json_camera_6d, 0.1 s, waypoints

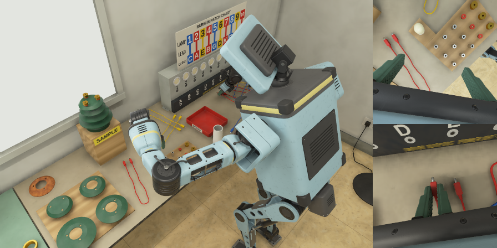R 223 -204 1864, -36 42 83, 64 -54 55, 11. L -164 92 1315, 10 56 82, 96 15 -22, 110. Base. Camera 1163, -3 -73 -68
{"right": {"position": [0.223, -0.204, 1.864], "rotation": [-0.681, -0.728, 0.075, 0.637, -0.539, 0.551], "gripper": 0.011}, "left": {"position": [-0.164, 0.092, 1.315], "rotation": [0.249, -0.817, 0.521, 0.963, 0.151, -0.224], "gripper": 0.110}, "base": [0.000, 0.000, 0.000]}

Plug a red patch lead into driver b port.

{"right": {"position": [0.213, -0.213, 1.843], "rotation": [-0.682, -0.728, 0.077, 0.638, -0.539, 0.550], "gripper": 0.000}, "left": {"position": [-0.164, 0.092, 1.315], "rotation": [0.256, -0.814, 0.521, 0.962, 0.161, -0.221], "gripper": 0.110}, "base": [0.000, 0.000, 0.000]}
